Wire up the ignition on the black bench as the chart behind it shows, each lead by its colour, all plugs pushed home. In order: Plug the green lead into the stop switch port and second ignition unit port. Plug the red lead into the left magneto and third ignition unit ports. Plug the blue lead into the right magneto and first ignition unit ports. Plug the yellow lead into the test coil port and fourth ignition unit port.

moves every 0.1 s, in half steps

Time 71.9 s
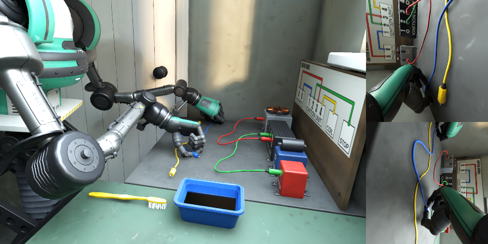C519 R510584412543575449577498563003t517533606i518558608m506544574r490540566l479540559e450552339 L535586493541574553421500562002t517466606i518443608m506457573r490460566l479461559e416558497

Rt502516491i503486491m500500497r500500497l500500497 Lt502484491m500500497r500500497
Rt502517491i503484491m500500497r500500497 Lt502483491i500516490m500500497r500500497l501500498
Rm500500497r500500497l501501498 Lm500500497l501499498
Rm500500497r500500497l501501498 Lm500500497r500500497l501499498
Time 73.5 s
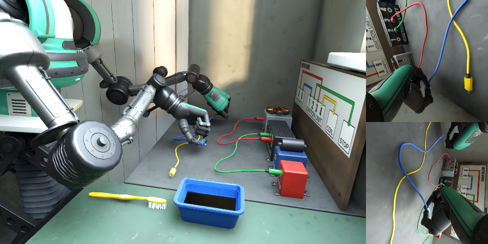C519 R514574412540573445572512568002t517534606i518557608m507545563r490543556l478542551e458548342 L539575490534564569433465565002t518466606i520443608m506455562r490457555l478458550e434551498

R533464505485488515500 L519474482528514521500
R534470506486486513500t502509495 L519480480529516519500
R536478507486484512500t502508496r499500500 L521488481528518516500i501509495
R539484506486484512500t502510495i502491495 L523496477529520514500i501508495
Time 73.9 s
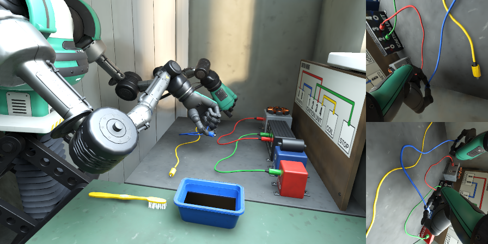C519 R522567413538570440562528573002t518534606i518557608m507545563r490543556l478542551e464544347 L544569486534551579448440561002t518466606i520443608m506455562r489457555l478458550e444546495

R541490506487482510500t501512494i502490494 L523500477529522514500i501509495
R541494506488480508500t501513493i502488493 L523500477529522512500t501490495i501511494
R541498506491480507500t502515492i503487492 L523502477528522512500t501488493i501512492
R541498506495480507500t502517490i503485490 L521502476526522511500t502486492i501514491
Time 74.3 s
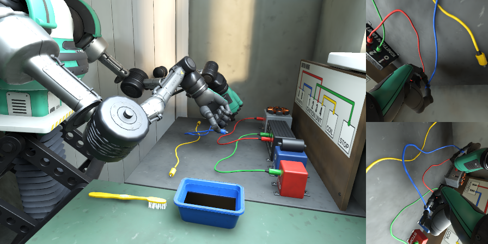C519 R530566414542567439550539577002t518534606i518557608m507545563r490543556l478542551e469540350 L549569481542537583463424554002t518466606i521443608m506455562r489457555l478458550e451542492

R543500507500478506500e517480496 L523502477521526511500t502484491i501515490
R543500505503478503500 L525502476512530512500t502482490i503516489
R542502504506476502500i503484490 L528504475506532511500t501484490i503515490
R542502503508476501500 L528504475500534511500t502482489i504516489
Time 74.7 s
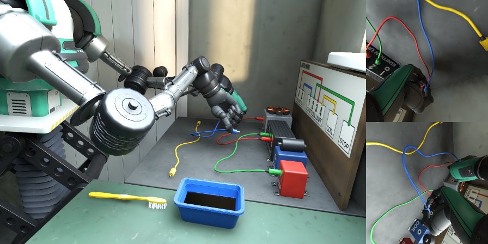C519 R538566416548569445538540583002t517534606i520557608m507545563r490543556l478542551e472536349 L554569477553532578477416550002t519466607i519443608m506455562r489457555l478458550e455539490

R543504501511478500500 L528504475495538511500
R543502501511480500500 L530506476494538510500
R542500503511480500500 L533510477491536511500t501482489
R539500499511482500500 L537516479490532513500t501484491i503515491
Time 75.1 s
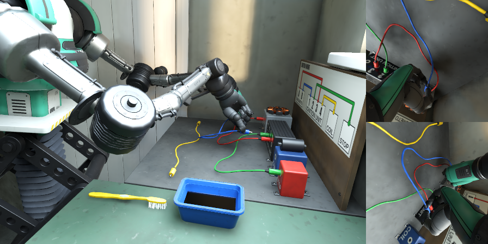C519 R549566417556572459523534591002t517534606i518557608m507545563r490543556l478542551e472535347 L562572471570540559500417556002t519466607i518443608m506455562r489457555l478458550e457537489

R532502496509486499500 L539520480487528514500t501483490i503516490
R523500497506492500500 L533522484487524514500t501482489i503516489
R516500498504494500500t503516491i503486491 L523516488490516509500
R509498499504496500500t502511494i502490494 L513508495494510504500i503516488
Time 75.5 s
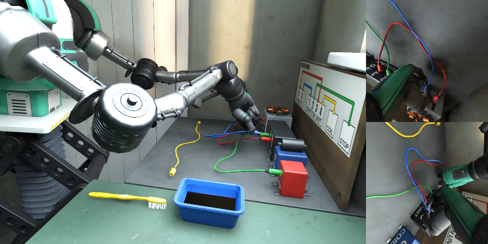C519 R554567416558574467517529594002t517534606i518557608m507545563r490543556l478542551e473533346 L569576467574550544517422560002t518466606i520443608m506455562r489457555l478458550e462532485

Rt501508496i501493496 Lt502485491i502515490
Lt501489494i501511493r500499500
Lt501492496i502508495
hold
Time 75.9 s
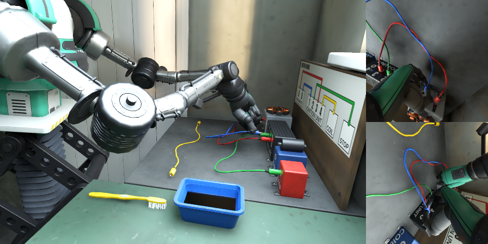C519 R555567416559574468516528595002t518534607i518557608m507545563r490543556l478542551e473534345 L569577466575551542519423561002t518466607i518443608m506455562r490457555l478458550e462532485

hold
hold
hold
hold
L501498498501502498500
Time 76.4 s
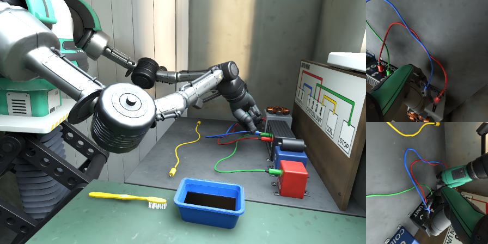C519 R555567416559574468516528595002t518534607i518557608m507545563r490543556l478542551e473534345 L569577467575551542519423561002t518466606i519443608m506455562r490457556l478458550e462532485

L504498495500504496500
L508498492499504493500
L512498492498504495500
L514498493
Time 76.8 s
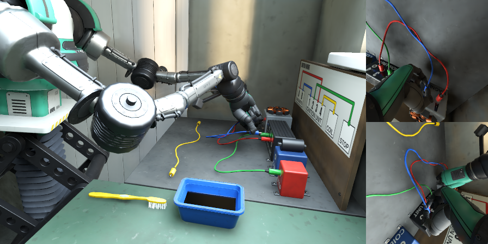C519 R555567416559574468516528595002t518534607i518557608m507545563r490543556l478542551e473534345 L571576465577549540517423561002t518466606i519443608m506455562r490457556l478458550e462532485

L515498495
L512500497
L512498497t501491495i501510494
Lt501489494i502512493
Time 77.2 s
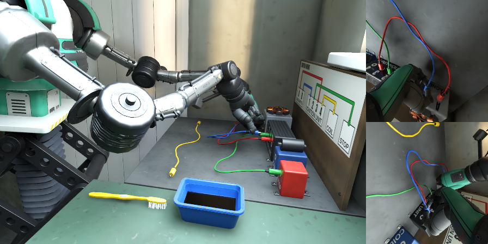C519 R554566416559574468516528595002t518534607i518557608m507545563r490543556l478542551e473534345 L573576465578549540518423561002t519466606i519443608m506455562r490457556l478458550e464530482

Lt500487493i502513492
R502500501 Lt500486493i503515491
Lt500484492i504516490
Lt500483491i503517489
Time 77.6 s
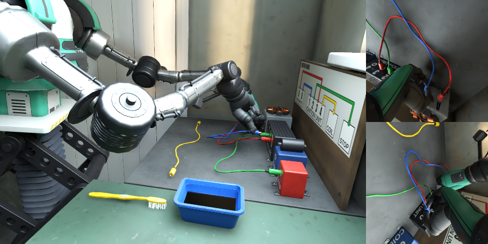C519 R555566417559574468516528595002t518534607i518557608m507545563r490543556l478542551e473534346 L573576464578549539518423561002t520466606i519443608m506455562r490457556l478458550e464530482

Lt500487494i502513492
L504498500t500496498i501505498
L502500501t500501500i501500500
L497502501t500502500i500499500
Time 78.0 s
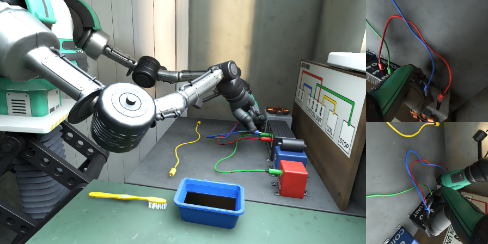C519 R555566417559574468516528595002t518534607i518557608m507545563r490543556l478542551e473533346 L573576464578549539518423561002t520466606i519443608m506455562r490457556l478458550e464530482

L492502503t500503501i500498500
L487502505501496498500t500503500i500497500
L480502507499494497500
L479500504499496497500t500500499i500498500m500500501r500501501l500500501
